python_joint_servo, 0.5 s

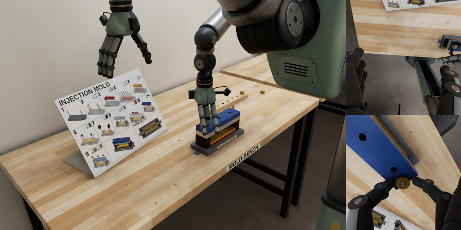R joints 96 -2 -116 101 -64 1 47, 403 58 128, 0 0 -100, -82 57 0, 31, tips 0 -25 145, 23 100 132, 0 23 147, -23 103 129. L joints -16 136 23 119 -65 37 -126, 438 350 413, 0 0 -100, 0 -100 0, 126, tips 0 76 145, 23 -74 147, 0 -74 147, -23 -74 147. Torso joints 877. Base. Camera -247 810 655, 66 -60 -45, -69 -73 -4
right.servo_j([1.671, -0.028, -2.016, 1.764, -1.111, 0.009, 0.813])
right.gripper.move(0.031)
right.move_thumb(0.000, -0.025, 0.145)
right.move_index(0.023, 0.100, 0.132)
right.move_middle(0.000, 0.023, 0.147)
right.move_ring(-0.023, 0.103, 0.129)
left.servo_j([-0.272, 2.374, 0.395, 2.083, -1.139, 0.653, -2.203])
left.gripper.move(0.126)
left.move_thumb(0.000, 0.076, 0.145)
left.move_index(0.023, -0.074, 0.147)
left.move_middle(0.000, -0.074, 0.147)
left.move_ring(-0.023, -0.074, 0.147)
torso.move(0.877)
base.move(0.000, 0.000, 0.000)

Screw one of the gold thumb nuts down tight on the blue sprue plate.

right.servo_j([1.780, -0.086, -2.139, 1.775, -0.961, 0.094, 0.007])
right.move_index(0.023, 0.103, 0.130)
right.move_ring(-0.023, 0.102, 0.129)
